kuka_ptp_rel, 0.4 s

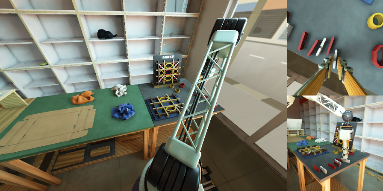R joints 82 51 71 0 58 -157, 168 -948 58, 0 0 -100, 97 -25 0, 18. Torso joints 28. Base. Camera 37 145 651, 52 -60 -61, -75 -66 0

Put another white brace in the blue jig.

PTP_REL {A1 0.00, A2 0.87, A3 0.65, A4 0.01, A5 -1.52, A6 -0.27}
